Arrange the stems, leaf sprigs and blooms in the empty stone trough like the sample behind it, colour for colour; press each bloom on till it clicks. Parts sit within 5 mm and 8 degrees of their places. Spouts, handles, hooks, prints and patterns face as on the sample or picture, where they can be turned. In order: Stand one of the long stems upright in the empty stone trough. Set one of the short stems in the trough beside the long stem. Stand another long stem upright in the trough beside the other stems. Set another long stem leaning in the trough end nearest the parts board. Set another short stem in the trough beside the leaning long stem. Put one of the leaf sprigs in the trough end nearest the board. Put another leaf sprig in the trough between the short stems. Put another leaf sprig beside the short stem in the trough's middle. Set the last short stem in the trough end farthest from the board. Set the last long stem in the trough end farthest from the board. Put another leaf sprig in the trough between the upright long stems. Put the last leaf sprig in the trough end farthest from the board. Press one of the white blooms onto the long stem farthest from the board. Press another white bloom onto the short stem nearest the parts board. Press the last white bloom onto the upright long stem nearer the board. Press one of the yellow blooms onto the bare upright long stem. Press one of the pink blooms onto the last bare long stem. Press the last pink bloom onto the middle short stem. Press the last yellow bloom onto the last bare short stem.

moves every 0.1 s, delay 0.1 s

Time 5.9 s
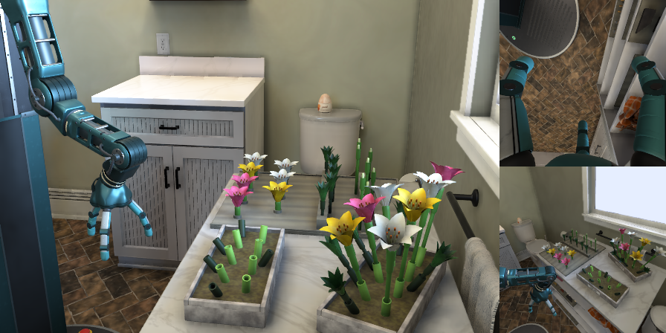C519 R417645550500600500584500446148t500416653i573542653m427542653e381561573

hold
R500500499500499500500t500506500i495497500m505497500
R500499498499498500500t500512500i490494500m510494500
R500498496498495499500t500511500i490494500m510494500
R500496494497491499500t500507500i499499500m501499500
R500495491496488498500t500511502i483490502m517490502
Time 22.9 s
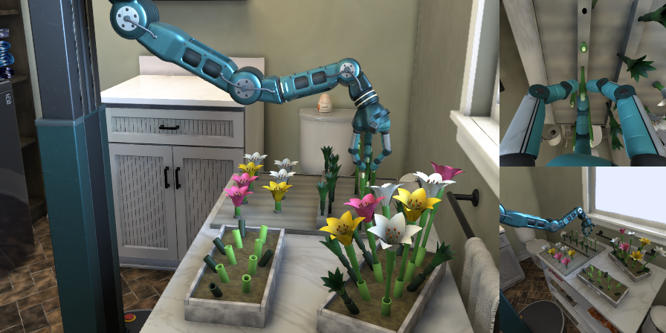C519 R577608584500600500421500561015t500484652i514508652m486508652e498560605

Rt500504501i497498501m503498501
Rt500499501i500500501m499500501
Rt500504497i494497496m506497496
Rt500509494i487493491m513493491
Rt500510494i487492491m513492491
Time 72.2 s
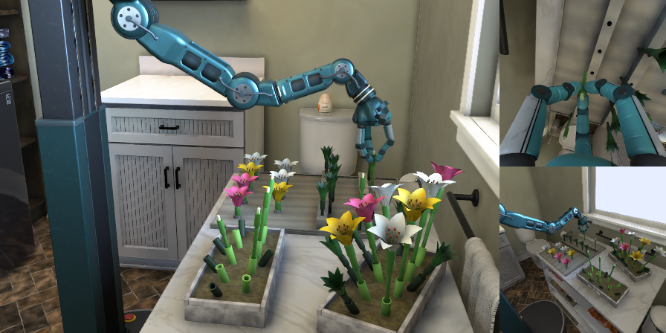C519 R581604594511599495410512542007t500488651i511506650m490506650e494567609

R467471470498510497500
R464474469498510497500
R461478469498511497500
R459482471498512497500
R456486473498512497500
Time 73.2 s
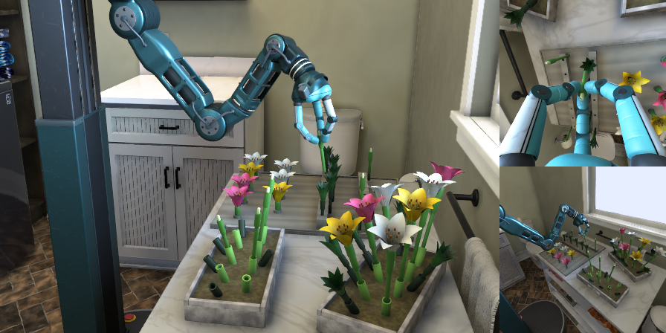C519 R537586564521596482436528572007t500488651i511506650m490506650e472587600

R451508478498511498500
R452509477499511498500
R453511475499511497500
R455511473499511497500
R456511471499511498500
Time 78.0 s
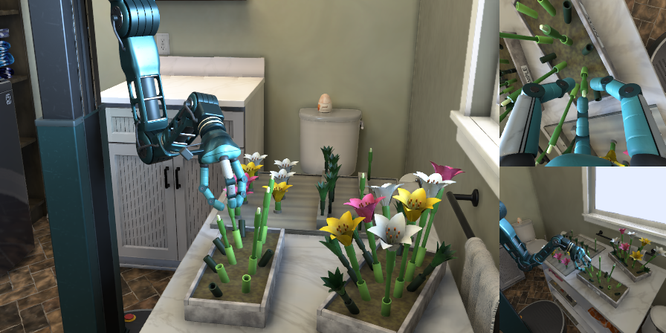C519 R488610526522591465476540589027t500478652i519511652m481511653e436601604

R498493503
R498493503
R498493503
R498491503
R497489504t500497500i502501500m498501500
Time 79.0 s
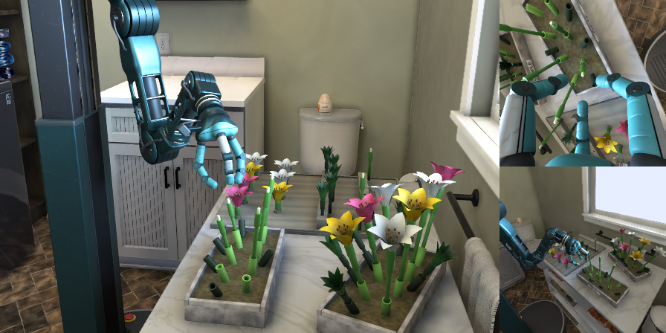C519 R488599535520592466475538589053t500464652i530517652m470517653e441600602

R531496541505498503500
R534499543505498503500
R534500542506498504500
R534501541506498504500
R535502542506498504500
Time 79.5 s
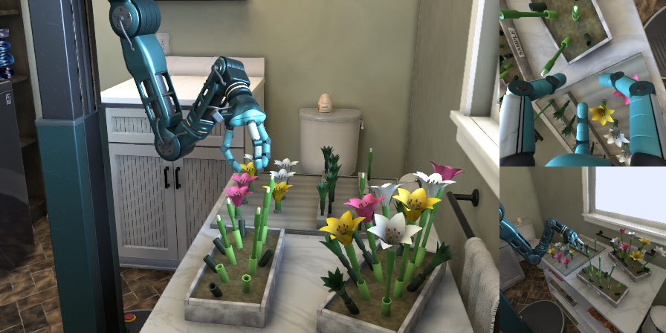C519 R505597557515596475470529591056t500464652i531518652m469518653e453597605

R535502542506497504500
R535501542506497504500
R534501542506497503500
R534501541505497503500
R535502541505497503500
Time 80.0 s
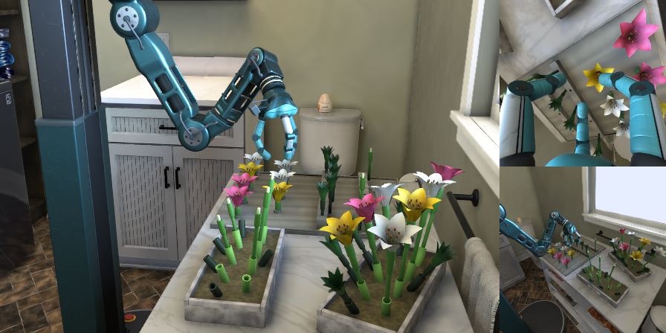C519 R523598581509598485464517592056t500464652i531518652m469518653e468591612

R535502541505497503500
R536502541505497503500
R537503540505497503500
R537504540505497502500
R536505539504497502500
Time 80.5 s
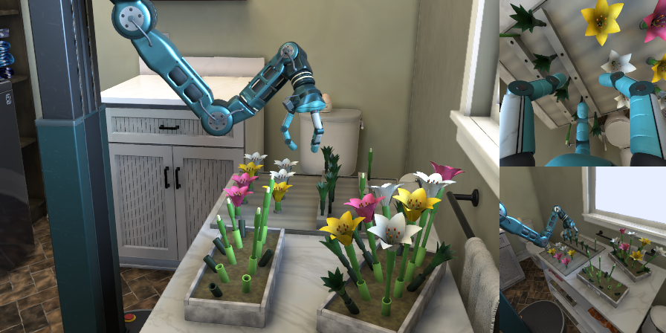C519 R542600603503600494459507591056t500464652i531518652m469518653e481582620

R533507535503498501500
R530508531503498501500
R524509525503498501500
R518509518
R511509510
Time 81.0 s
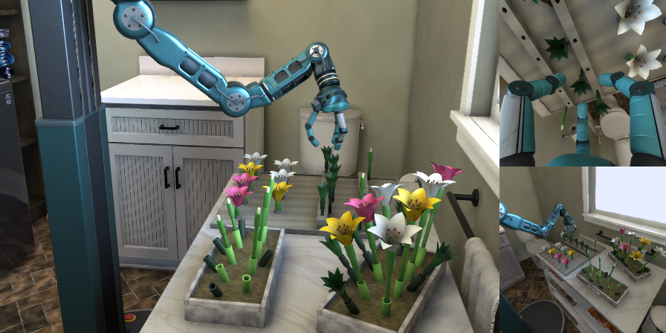C519 R558604620500600499455501589056t500464652i531518652m469518653e490572627

R506507505501500500500
hold
hold
hold
hold
R500504500
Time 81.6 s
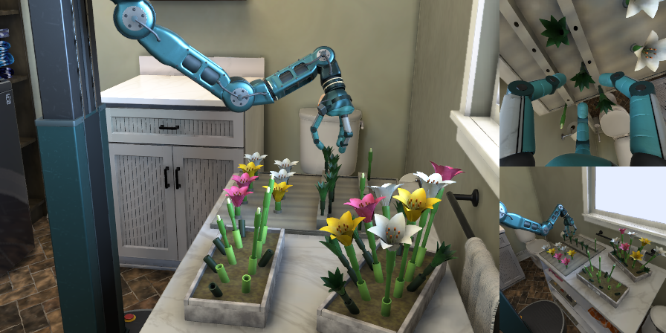C519 R560606622500600500455500589056t500464652i531518652m469518653e491571627

R500510500
R500518500
R500524500t500503500i498499500m503498500
R500529500t500508500i493496500m508495500
R500530500t500512500i490494500m511494500
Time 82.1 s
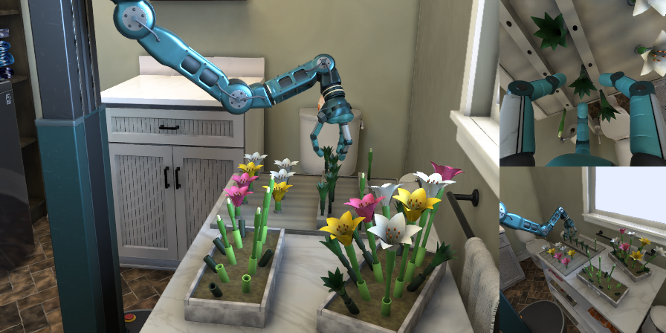C519 R560615622499600500455500589052t500465652i530517652m471517653e489573627

R500527500t500512500i490494500m511494500
R500522500t500512500i490494500m510494500
R500515500t500505500i496497500m505497500
R500509500t500505500i495497500m504498499
R500504500t500502499i497498499m504498498
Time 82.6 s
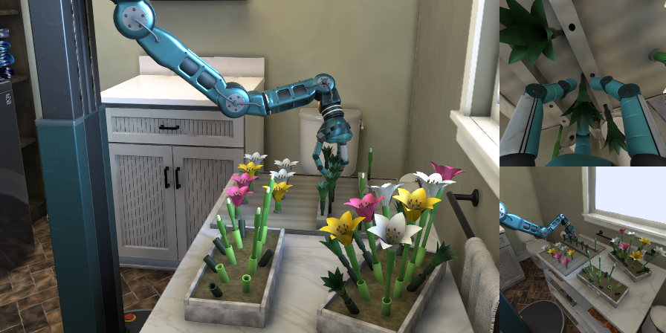C519 R560627622499600500455500589022t500481653i518510653m484509653e488575627

Rt500506497i492495496m509495496
Rt500501499i498499499m501499499
Rt500504499i495497498m504498498
Rt500507498i491495496m508496496
Rt500511496i487493493m513493493
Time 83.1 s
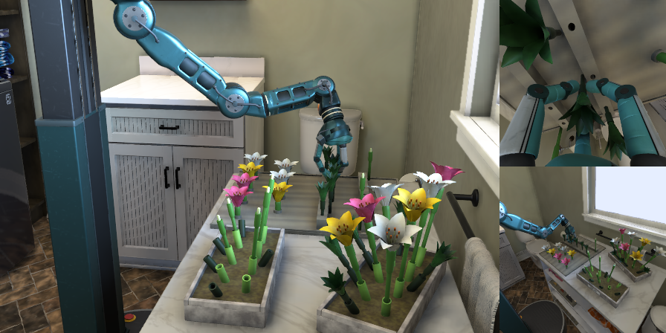C519 R560627622500600500455500589010t500486651i512507650m489506650e488575627

Rt500509495
Rt500510495i488493493
hold
hold
R500495500
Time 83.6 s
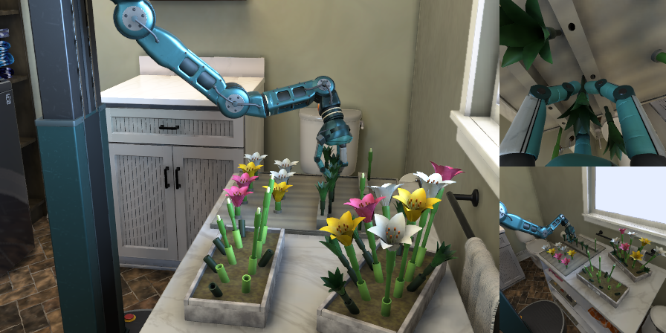C519 R560627622500600500455500589006t500488651i510506650m491505650e488575627

R500489500
R500481500
R499474500
R494472496499499500500
R488474490497499500500
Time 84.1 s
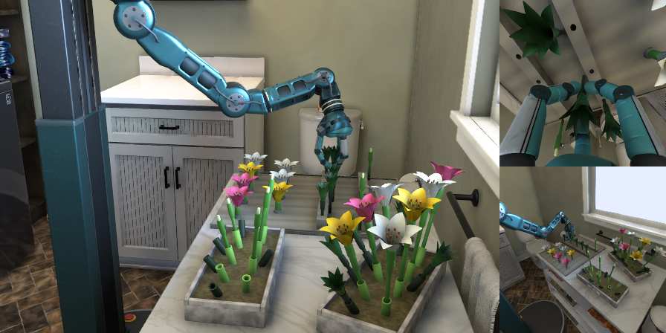C519 R560618622500600500455500589006t500488651i510506650m491505650e488574627

R478477480494499500500
R469479472492498500500
R464482467490497501500
R463485465489497501500
R462489463489498501500
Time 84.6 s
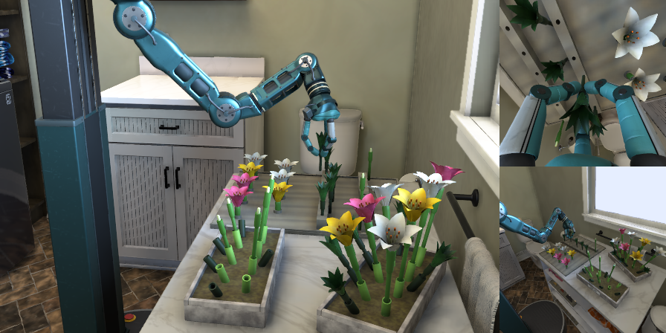C519 R546607608501599487451512587006t500488651i510506650m491505650e478584623

R463492462489498501500
R463494461489497501500
R463496461489497501500
R463498461489497501500
R463499461488498501500
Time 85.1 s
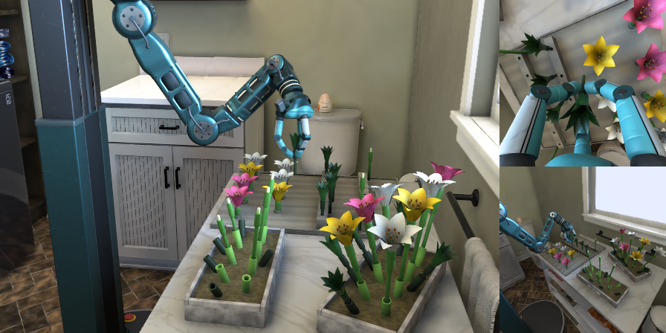C519 R526603587502595468447528580006t500488651i510506650m491505650e462595617

R464501461489498501500
R464504461489497501500
R464506461489497501500
R464507462490498500500
R468508465491498500500
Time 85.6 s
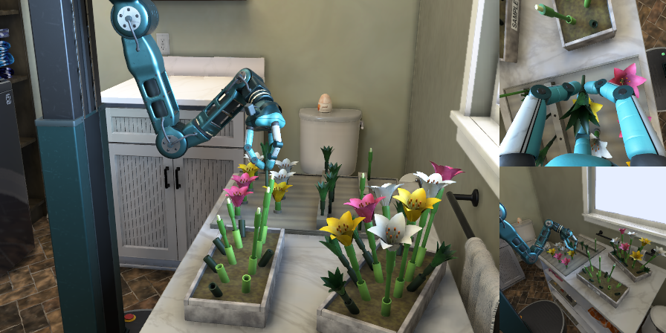C519 R506604565503586450443543570006t500488651i510506650m491505650e440602614

R472510469492498500500
R479511475494499500500i489494494
R485511480496499500500
R492510486
R497507492
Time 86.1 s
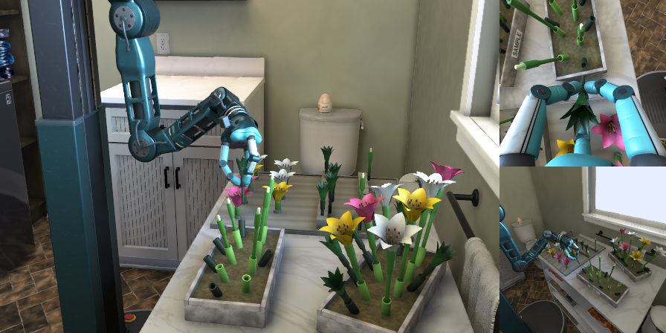C519 R494609551504581441441550564006t500488651i510506650m491505650e427603616

R500504497499500500500
R500501499
hold
hold
R500504498499500500500
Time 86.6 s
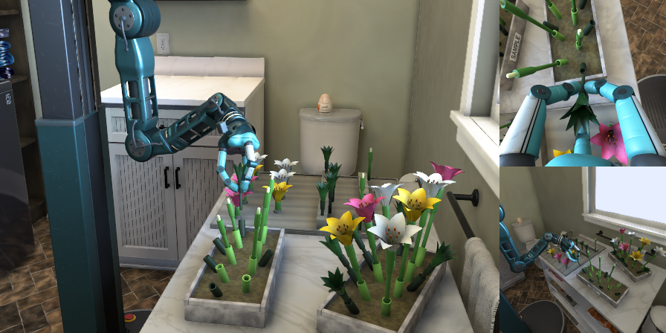C519 R494611549504580440441550563006t500488651i510506650m491505650e426603616

R500509495497499499500
R500513491
R500514490498499499500
R500513490
R500512491
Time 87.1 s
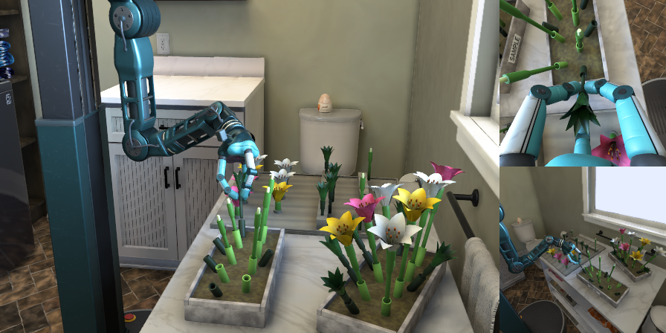C519 R494616546506578438441553561006t500488651i510506650m491505650e423603617

R501511492
R501511492
R501510492
R500508494
R500505497
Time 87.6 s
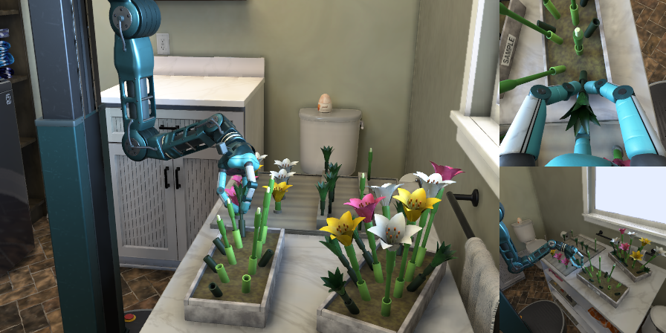C519 R495622541506578437441553561006t500488651i510506650m491505650e424603617

hold
R500502499500500500500
hold
Rt500507497i491496496m508495496
R500501499t500502499i497499499m503498499
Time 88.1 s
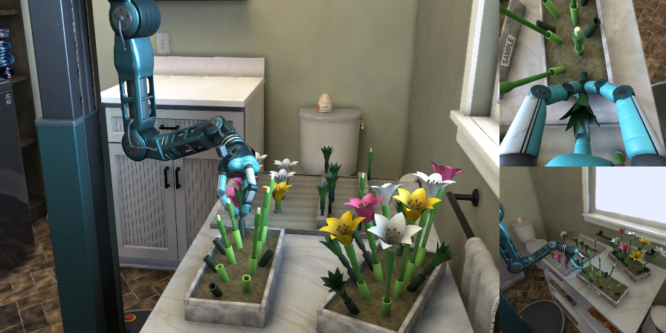C519 R495622541507577437441554560006t500488651i510506650m491505650e424603617

R500501500t500499500i501500500m499500500
R500501500t500499500i501501500
Rt500498500i501501500m498501500
R500500500t500498500i502501500m498501500
R500499500t500494500i505503500m494503500
Rt500488501i511507501m488507501
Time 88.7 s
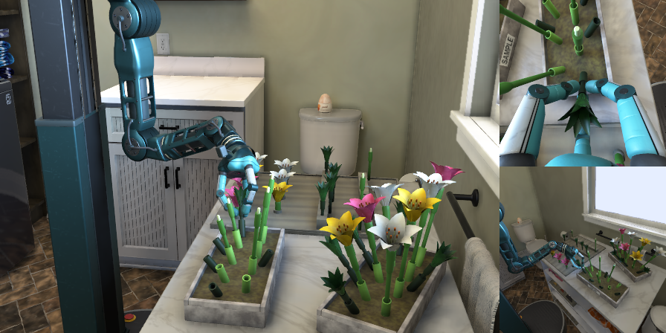C519 R495623541506578437441554560013t500485651i513507650m488507650e423603617

Rt500483501i516509502m484509502
Rt500485501i514508502m486508502
Rm491505501
Rt500496500
R500499501i502501500m497501500
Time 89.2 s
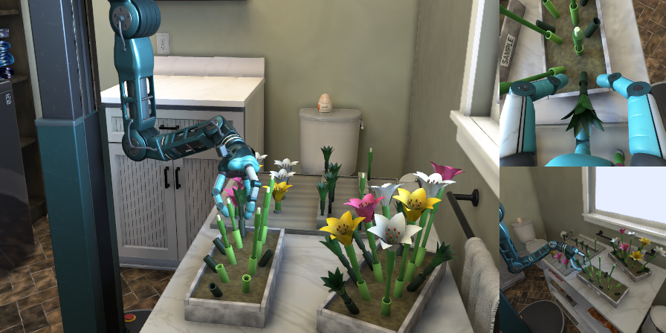C519 R495622541506578437441554560052t500465652i530517653m471517652e424603617

R500496503t500499500
R499492507
R499485513
R499479518
R498474522
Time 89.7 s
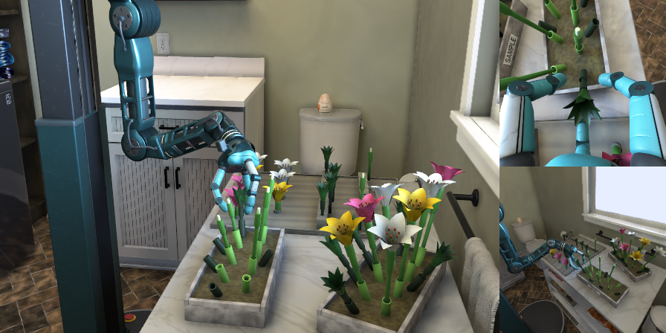C519 R494618545507578437441554560055t500464652i531518653m469518652e423603617

R498472524
R500475522
R503480519501501500500
R511485519504502500500
R522489521507502500500
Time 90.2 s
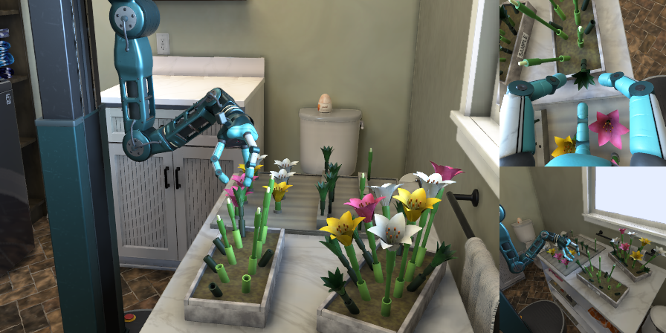C519 R495605557506578438442553561055t500464652i531518653m469518652e427603616

R533493525510503500500
R540497527512505500500
R544499528513505500500
R544500528514505499500
R544501528514505499500
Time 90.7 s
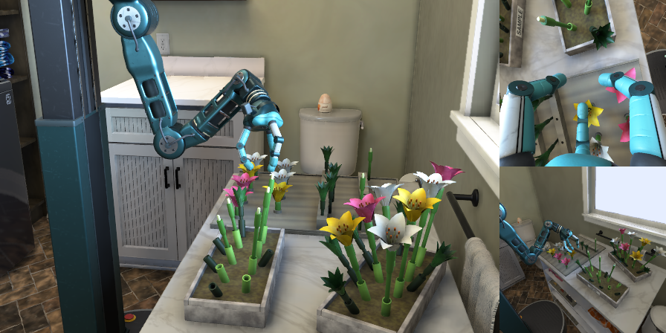C519 R514603571502589454447540575055t500464652i531518653m469518652e453598614

R543501528514505499500
R543500528514505499500
R543499528514505499500
R543499527514505499500
R542499527514505499500
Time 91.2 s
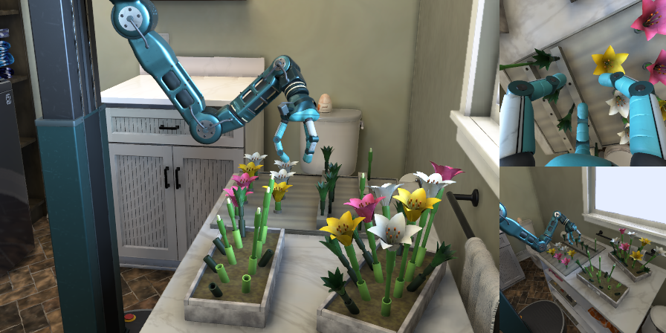C519 R537603587500598478455519587055t500464652i531518653m469518652e476586616

R539500525512504499500
R534502521510503499500
R527504517508503499500
R520505512506503499500
R513506507504501499500
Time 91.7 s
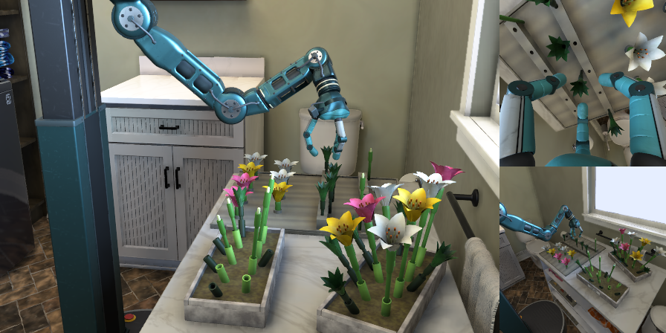C519 R555604599499600497462503592056t500464652i531518653m469518652e489574617

R507506504502500499500
R502504501
hold
hold
hold
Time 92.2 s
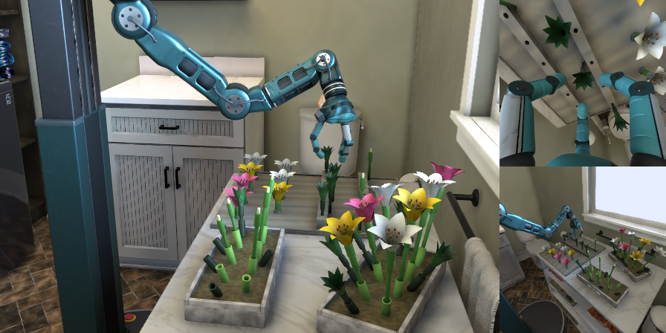C519 R558606601500600500462500593056t500464652i531518653m469518652e490573617

R500504500
R500510500
R500518500
R500524500t500502500i497499500m502499500
R500528500t500508500i493496500m507496500
R499529500t500511500i489494500m510494500
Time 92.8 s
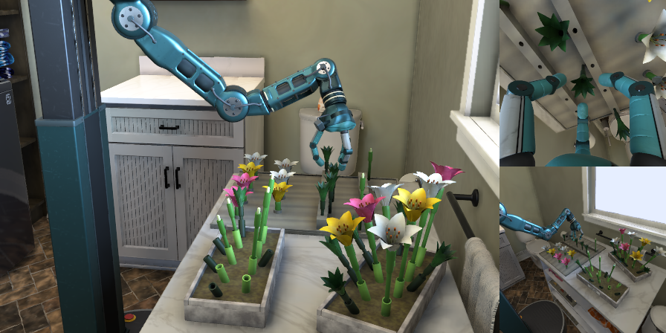C519 R558615601500600500462500593053t500465652i530517653m470518652e487576617

R499527500t500512500i489494500m510494500
R500522500t500512500i489494500m510494500
R500516500t500501500i497498499m502499500
R500510500t500505498i492495496m508495497
R500504500t500504500i497498500m504498500
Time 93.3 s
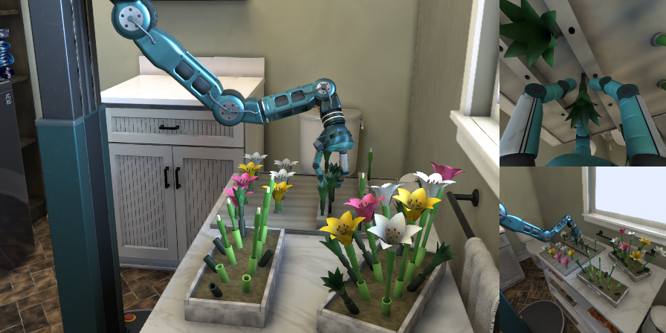C519 R558627601500600500462500593024t500479652i517510652m482511652e486578617

Rt500503499i497498499m504498499
Rt500506497i492495496m508495496
Rt500503501i498499501m502499501
Rt500501502m501500502
Rt500498500i501501500m499500500
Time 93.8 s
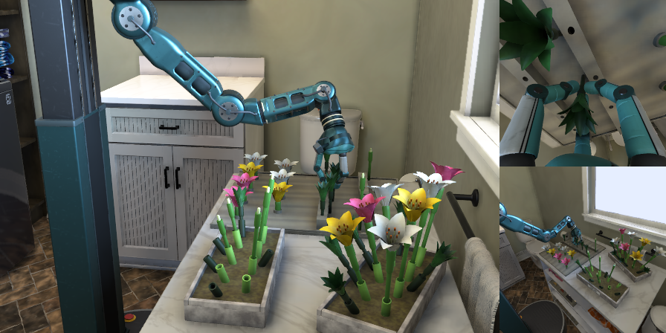C519 R558627601500600500462500593011t500485652i511506651m488507651e485578617

Rt500503497i494496496m507496496
Rt500512494i484491491m516491491
Rt500513495
hold
Rm514492492
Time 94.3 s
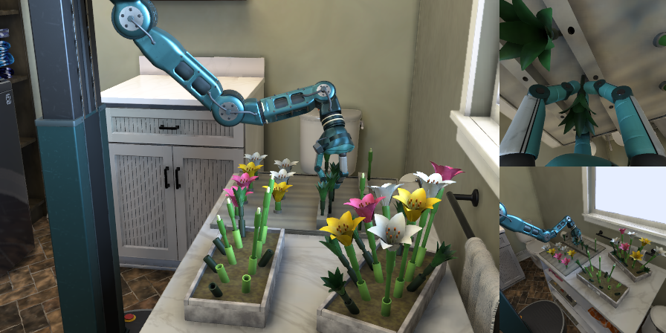C519 R558627601500600500462500593007t500487651i509505651m490506651e485578617

hold
hold
R500495500
R500489500
R500480500
R499473499
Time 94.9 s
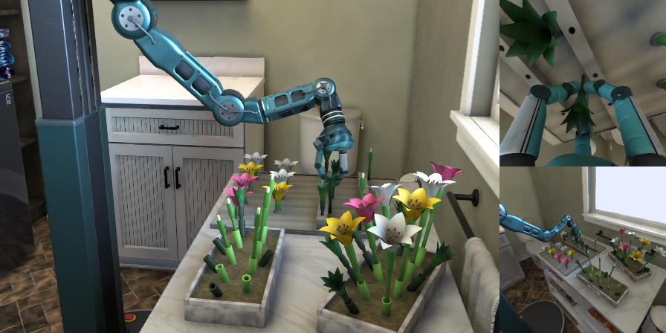C519 R558623601500600500462500593006t500487651i509505651m490506651e486577617

R493472495501501499500
R485474490501502498500
R474476482500503496500
R466477474500504494500
R460480469500504493500
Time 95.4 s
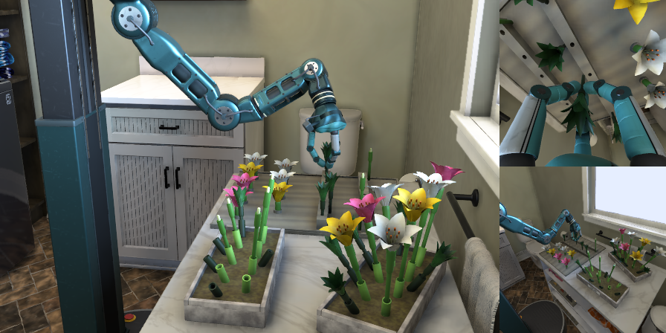C519 R548609593507600500467502594006t500488651i509505651m490505651e480583613

R459482468500504493500
R459483467500504493500
R459484467500504493500
R459484466500504493500
R459484465500504494500
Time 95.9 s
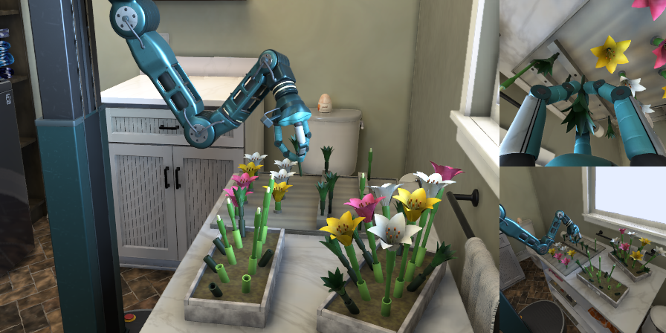C519 R526599576521598499474506596006t500488651i509505651m491505651e465592605

R460485465500504494500
R461486465500504494500
R460487465500505493500
R460487465500505493500
R459490464499505493500
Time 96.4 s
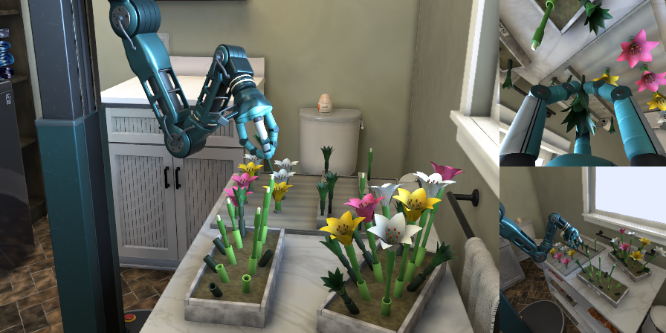C519 R505592557534594498483509598006t500488651i509505651m491505651e454595595

R459492464499505493500
R459496464499505493500
R459500464499506493500
R459506465499506492500
R459511465498506492500
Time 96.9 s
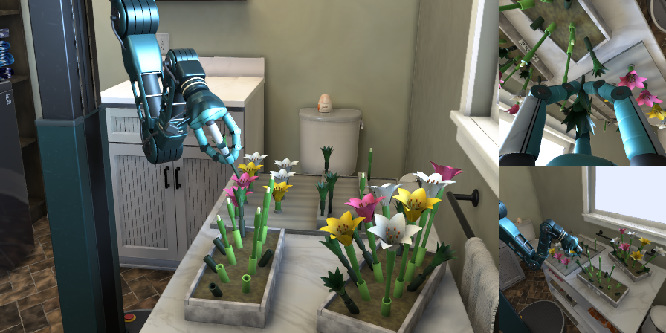C519 R484591537546588492494511599006t500488651i509505651m491505651e439598590

R461517466498507491500
R465523467498507491500
R473529471498507492500
R482532476499506494500
R492530483499504496500
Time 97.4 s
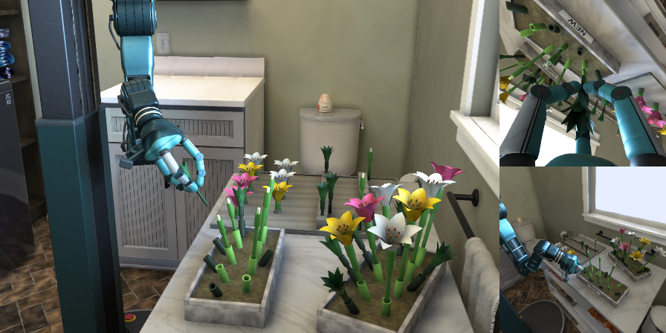C519 R468603520558580485508513599006t500488651i509505651m491505651e428601597

R501525489499502498500
R505517493499501499500
R505510497
R503504499
hold
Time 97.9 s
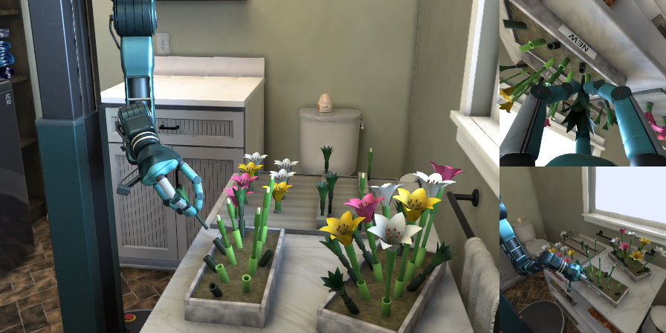C519 R469611517560579483510514599006t500488651i509505651m491505651e427601600

R500500500
Rt500510495i486493492m514493492
hold
R501501500499500500500
R502502500497499500500
R504505499494497500500
R507508498493496499500i486493491m514493492
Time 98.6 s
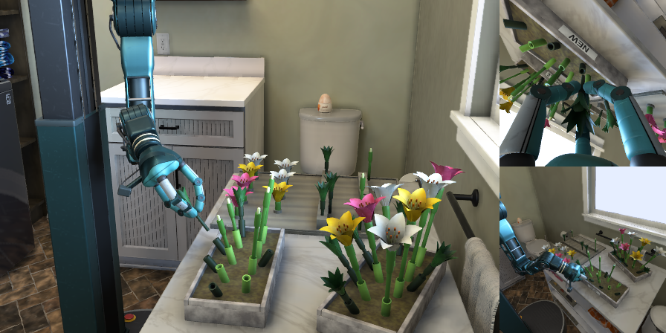C519 R469612516560578481508517598006t500487651i509505651m491505651e427602602

R509511498494496499500
R509513498
R509512498498499500500
R508511498
R508511498
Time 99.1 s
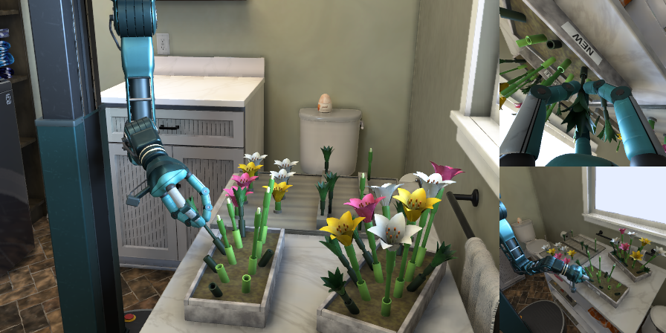C519 R474618515561576478504525597006t500487651i509505651m491505651e427602605

R508510498
R507510498i486493492m514493492
R506508498i486493492m514493492
R504504499i486493492m514493492
Ri486493491m514493492
